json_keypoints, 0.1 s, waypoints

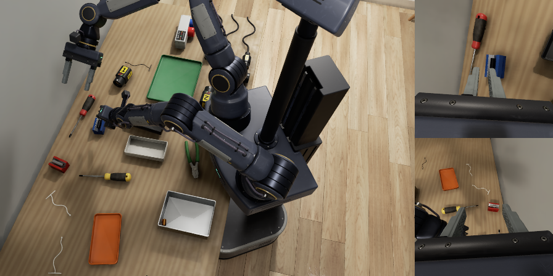R 564 -298 356, 51 60 -62, 83 -54 17, 64. L 528 -310 109, 45 -56 -69, -68 29 -67, 16. Base. Camera 415 501 1290, -18 -44 -88, -95 32 4
{"right": {"points": [502.2, -370.0, 429.9, 528.9, -275.8, 348.8, 598.3, -320.7, 362.9]}, "left": {"points": [474.0, -241.8, 192.0, 515.5, -304.5, 96.8, 540.0, -314.7, 120.9]}, "base": [0.0, 0.0, 0.000]}

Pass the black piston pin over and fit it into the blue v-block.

{"right": {"points": [502.2, -369.6, 430.2, 528.9, -275.7, 348.9, 598.3, -320.6, 362.9]}, "left": {"points": [461.6, -212.7, 243.7, 494.8, -271.6, 140.1, 535.8, -288.9, 180.5]}, "base": [0.4, -0.1, 0.000]}
